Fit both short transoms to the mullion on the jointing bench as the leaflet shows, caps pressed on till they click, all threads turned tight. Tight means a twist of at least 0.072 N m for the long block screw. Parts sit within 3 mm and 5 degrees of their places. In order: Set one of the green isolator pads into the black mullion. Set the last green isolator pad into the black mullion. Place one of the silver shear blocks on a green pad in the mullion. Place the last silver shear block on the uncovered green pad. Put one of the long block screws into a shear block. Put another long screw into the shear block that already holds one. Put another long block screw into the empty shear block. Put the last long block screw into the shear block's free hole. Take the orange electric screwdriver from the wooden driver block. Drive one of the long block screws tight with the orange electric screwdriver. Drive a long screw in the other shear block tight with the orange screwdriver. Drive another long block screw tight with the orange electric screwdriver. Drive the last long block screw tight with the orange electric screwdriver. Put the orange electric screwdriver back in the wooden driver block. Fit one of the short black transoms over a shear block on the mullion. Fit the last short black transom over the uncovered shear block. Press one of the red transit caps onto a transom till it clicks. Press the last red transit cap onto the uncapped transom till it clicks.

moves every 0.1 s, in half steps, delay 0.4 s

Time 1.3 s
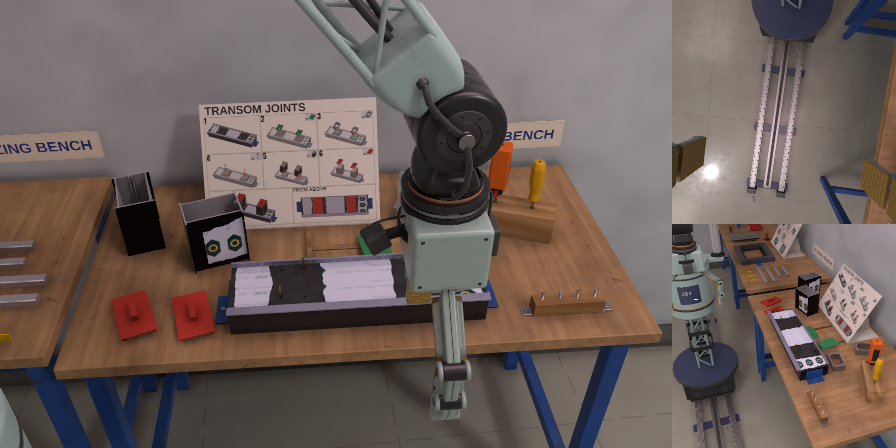C537 R524659392500600500495500600176e445487382

hold
B501500503
B504500511
B509500522
B514500534
B519499544
B523498553
B526498561
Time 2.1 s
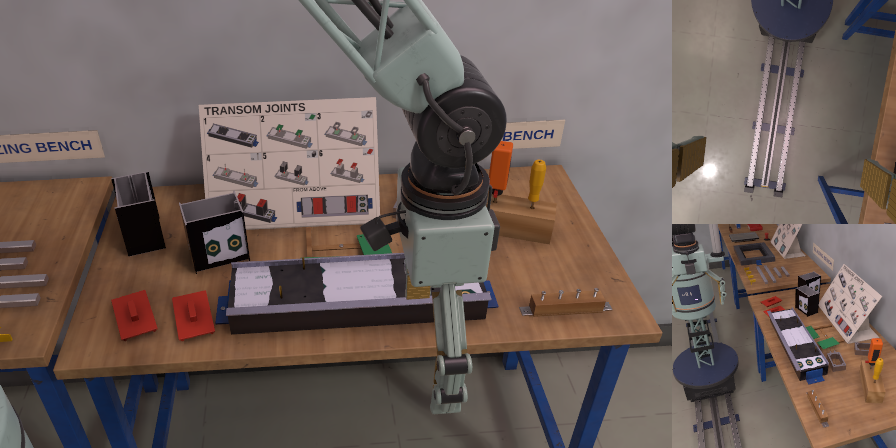C537 R525659395500600500492500600176e445487383

B529496568
B531494574
B533492577
B533490579
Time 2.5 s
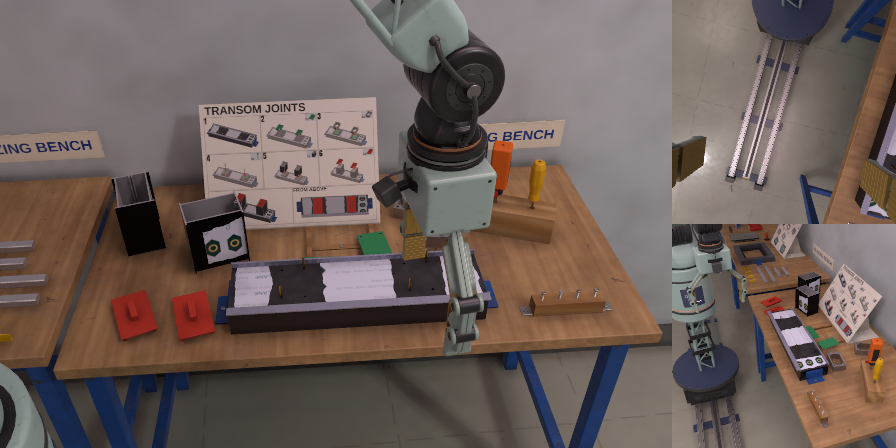C537 R529659424500600500476500597176e452487399

B532488579
B530486578
B528485575
B526485570
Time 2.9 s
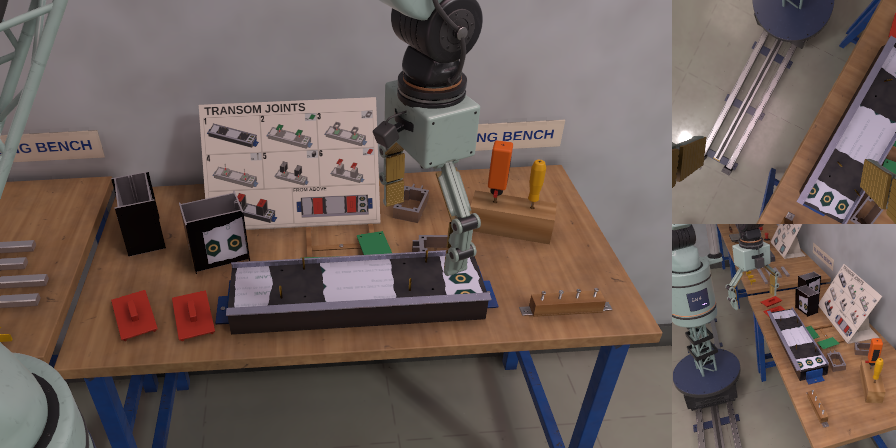C537 R528659456500600499457501590176e457487414

B523485564
B519486556
B515487547
B511490538
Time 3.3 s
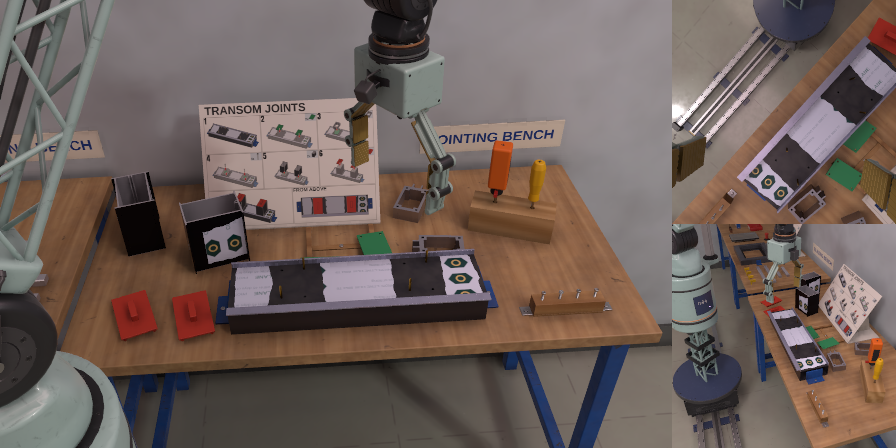C537 R517659492501600499436501577176e459488437

B508493528
B504495516
hold
hold
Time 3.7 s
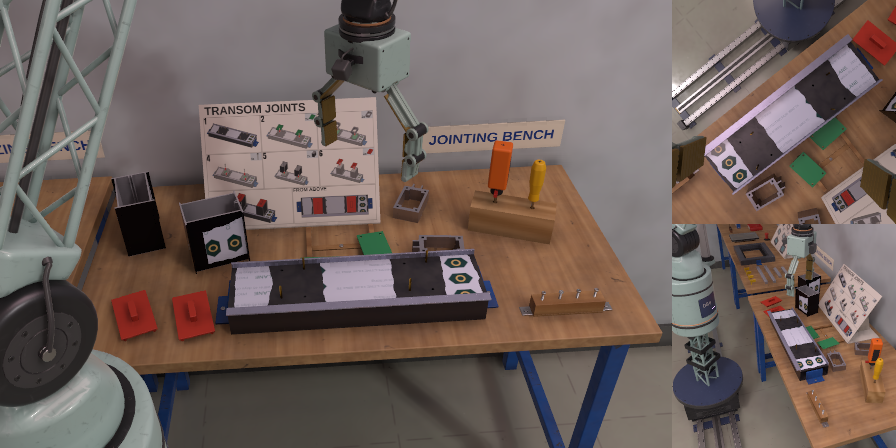C537 R508659508501600499426501567176e459488444

hold
hold
hold
hold
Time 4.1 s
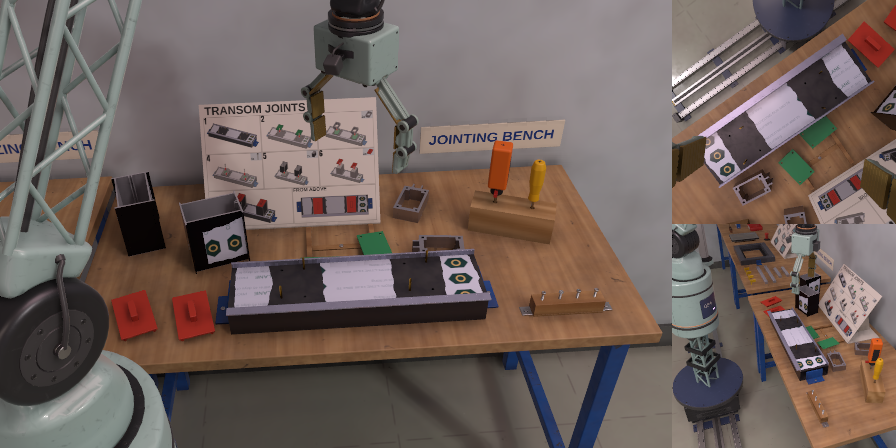C537 R505659512500600500423500564176e458487447

hold
R495516505500494500460
R490538511500486500500
R485568520500476500500
R478588526500468500503
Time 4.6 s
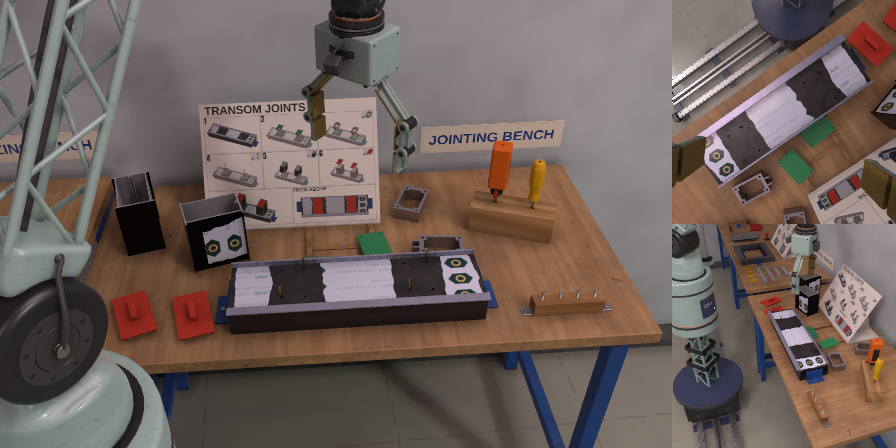C537 R505659512500600500423500564176e458487447

R475598531500466500500
R473598530502464500500
R473598530502464500500
R473600530502464500500
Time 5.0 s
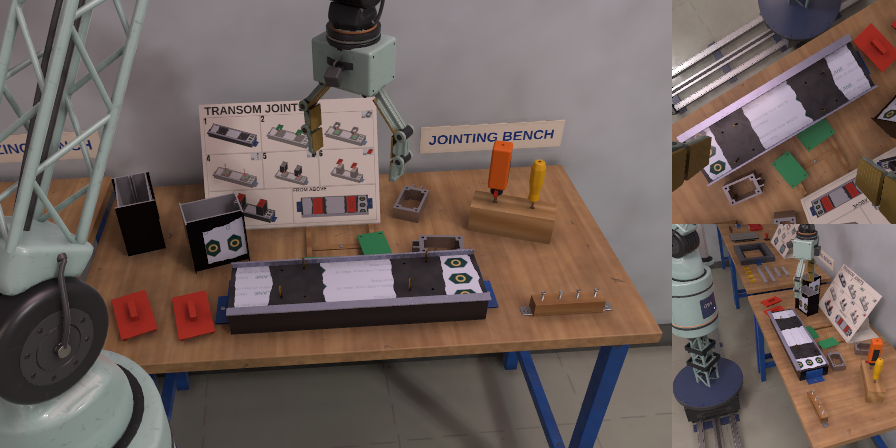C537 R503669515500600500415500553154e462494457

R473600532504464499500
R474598529504464499500
R474598529504464499500
R474598529502464501500
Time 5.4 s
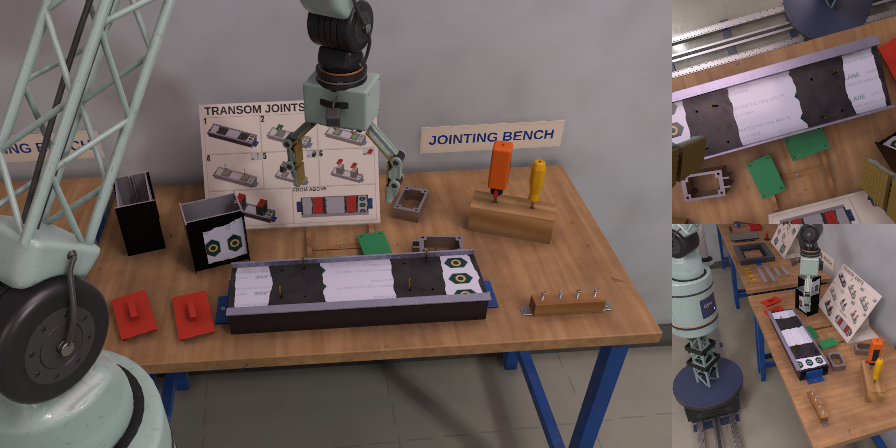C537 R498688521500600499405500532176e465503469

R476588527502468501500
R479576524504472499460
R486552516504480499460
R490530509504488499460
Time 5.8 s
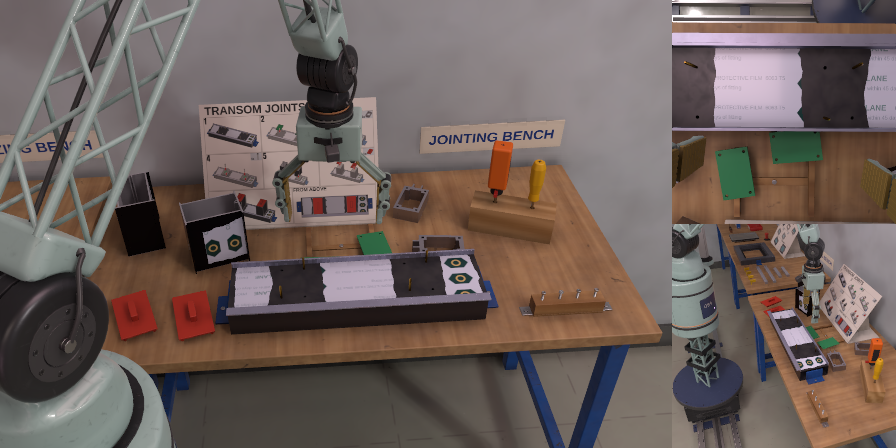C537 R492710527500600499400500505176e468518485

R497512503502496500460
R499504502502500501462
R500500500
hold
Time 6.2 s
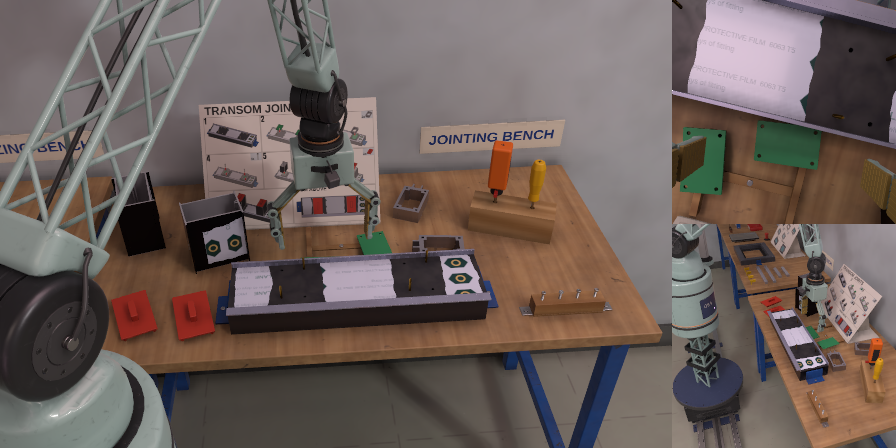C537 R487726532500600499401500483174e469531496

hold
hold
R500512500500500508492
R500528500500500516500
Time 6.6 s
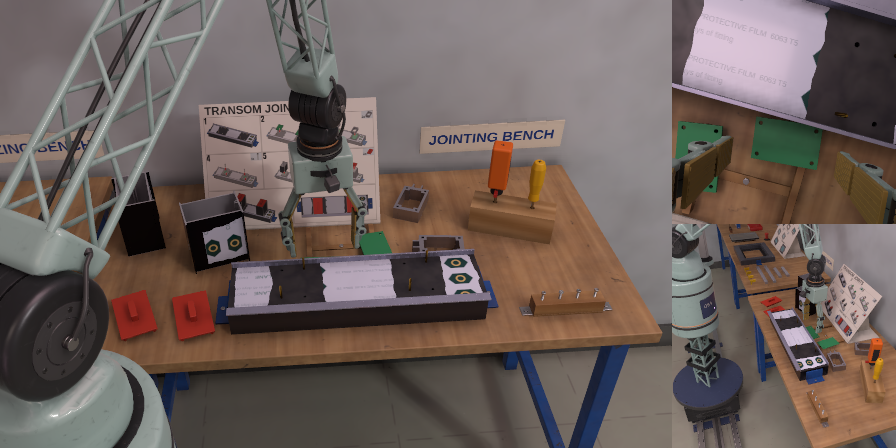C537 R487728532500600500402500482124e469532497

R500544500501500520500
R498548500501498520500
R500538502
R502524501501500506500
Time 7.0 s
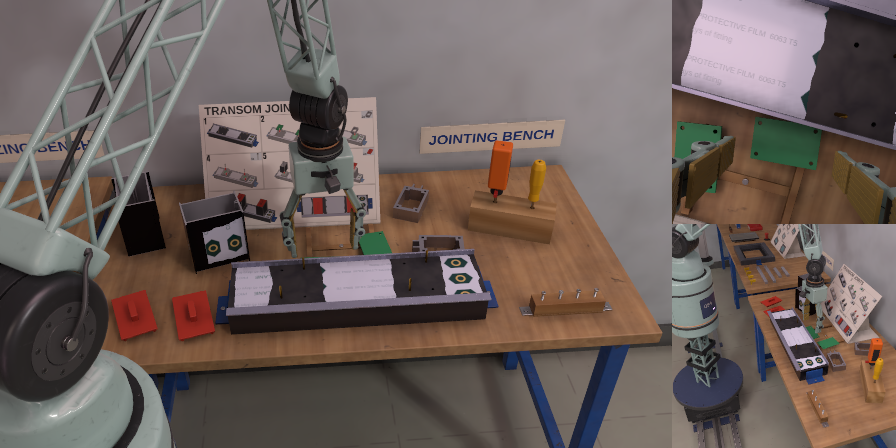C537 R487730532496600500402496482116e473535498

hold
R500502500
hold
R500500500500500500477
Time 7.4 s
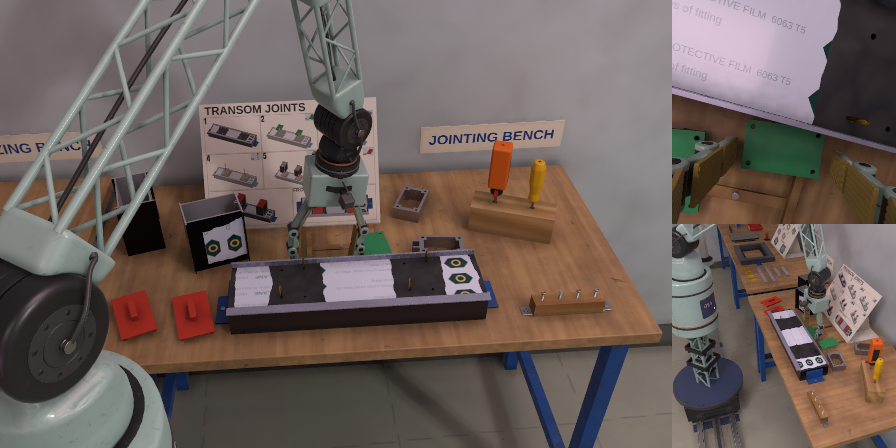C537 R487738533485599499403485481116e480544500

hold
hold
hold
hold
